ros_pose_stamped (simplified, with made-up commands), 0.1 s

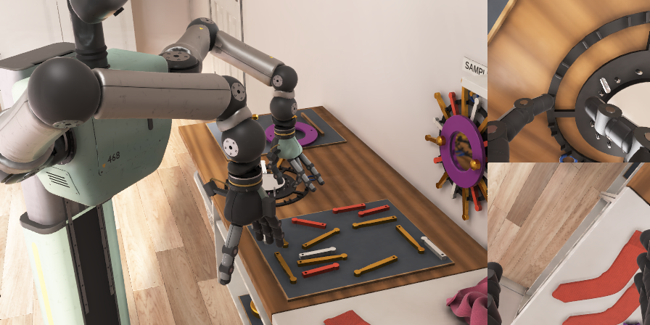R 479 -74 269, 0 0 -100, 0 100 0, 126, tips 0 -75 145, 23 74 147, 0 74 147, -23 74 147. L 192 553 65, 3 1 -100, -100 4 -3, 29, tips 0 24 145, 23 -102 130, 0 -22 146, -23 -102 129. Base. Camera 1048 -889 939, -52 74 -43, 83 56 -4
right_pose: {position: {x: 0.4793, y: -0.0741, z: 0.2691}, orientation: {x: 0.000, y: -1.000, z: 0.001, w: 0.001}}
right_gripper: {position: 0.1261}
right_thumb: {thumb_x: 0.0000, thumb_y: -0.0753, thumb_z: 0.1451}
right_index: {index_x: 0.0230, index_y: 0.0736, index_z: 0.1467}
right_middle: {middle_x: 0.0000, middle_y: 0.0736, middle_z: 0.1467}
right_ring: {ring_x: -0.0230, ring_y: 0.0736, ring_z: 0.1467}
left_pose: {position: {x: 0.1924, y: 0.5529, z: 0.0655}, orientation: {x: -0.694, y: 0.720, z: -0.009, w: 0.015}}
left_gripper: {position: 0.0288}
left_thumb: {thumb_x: 0.0000, thumb_y: 0.0243, thumb_z: 0.1446}
left_index: {index_x: 0.0230, index_y: -0.1017, index_z: 0.1300}
left_middle: {middle_x: 0.0000, middle_y: -0.0223, middle_z: 0.1463}
left_ring: {ring_x: -0.0230, ring_y: -0.1021, ring_z: 0.1293}
base: {forward: 0.0000, left: 0.0000, turn_left: 0.000}

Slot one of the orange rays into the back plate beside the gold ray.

right_pose: {position: {x: 0.4792, y: -0.0743, z: 0.2688}, orientation: {x: 0.000, y: -1.000, z: 0.001, w: 0.001}}
left_pose: {position: {x: 0.2340, y: 0.5063, z: 0.0654}, orientation: {x: -0.659, y: 0.752, z: -0.013, w: 0.012}}
left_gripper: {position: 0.0290}
left_thumb: {thumb_x: 0.0000, thumb_y: 0.0240, thumb_z: 0.1446}
left_index: {index_x: 0.0230, index_y: -0.1026, index_z: 0.1289}
left_middle: {middle_x: 0.0000, middle_y: -0.0222, middle_z: 0.1461}
left_ring: {ring_x: -0.0230, ring_y: -0.1025, ring_z: 0.1288}
